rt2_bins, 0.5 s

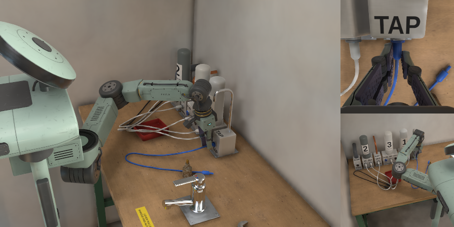R 733 64 63, 18 0 -98, 0 -100 0, 13. Base. Camera 114 -1052 949, 33 80 -51, 93 -38 1

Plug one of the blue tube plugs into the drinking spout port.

0 128 128 128 128 128 128 191 128 128 128
